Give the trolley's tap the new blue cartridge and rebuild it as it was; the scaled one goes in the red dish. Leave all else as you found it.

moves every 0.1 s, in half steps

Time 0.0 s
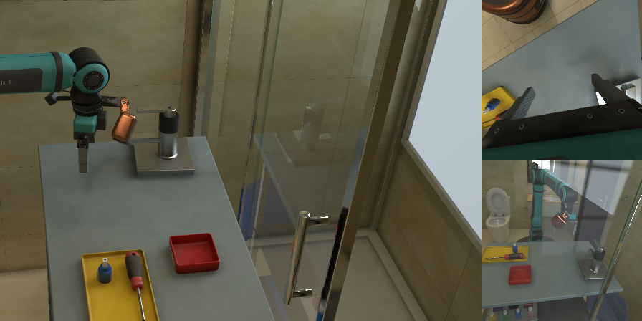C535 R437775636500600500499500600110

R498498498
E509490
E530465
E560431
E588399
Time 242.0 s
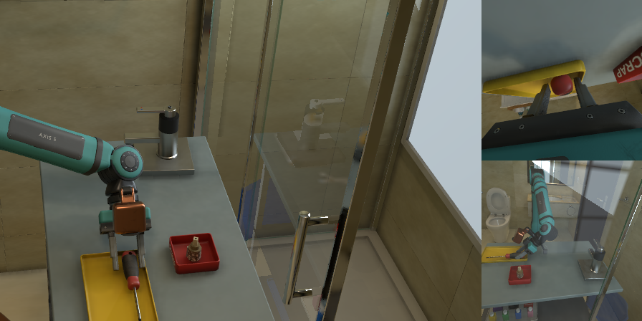C535 R469801572518566427597500524046

R493402519500492500500
R491376520500482500500
R489358512500456500500
R487350502500428500540
R485346495500408500540
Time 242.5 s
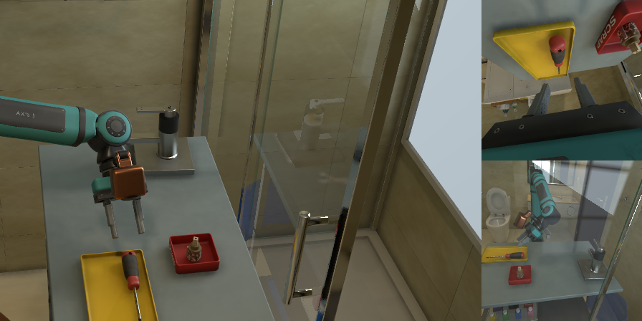C535 R468777575532566432590500543057

R483350494500402500533
R486372496499414497500
R489398498498434496500
R492438499499458496500
R496468501
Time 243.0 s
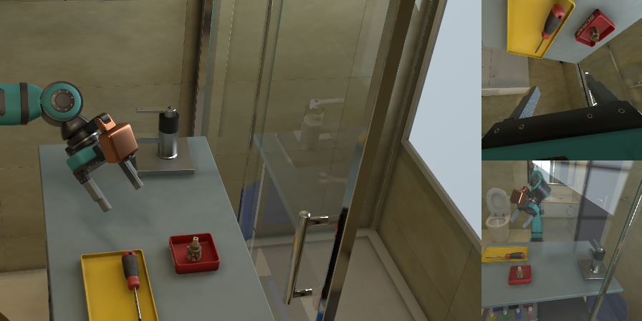C535 R465753574563566459554500584090

hold
hold
hold
hold
hold
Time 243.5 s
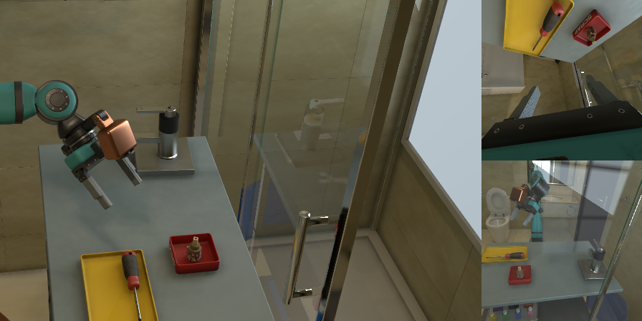C535 R465752574565566462551500586090

hold
hold
hold
hold
hold
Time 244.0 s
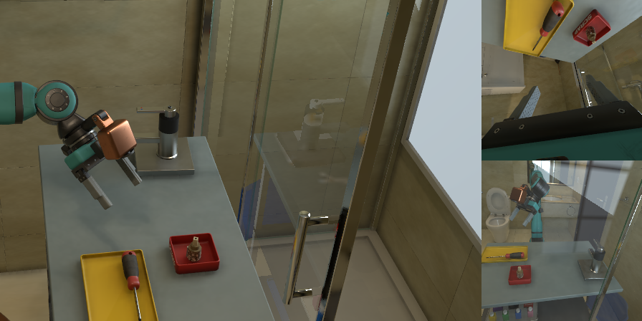C535 R465752574565566462551500586090

done
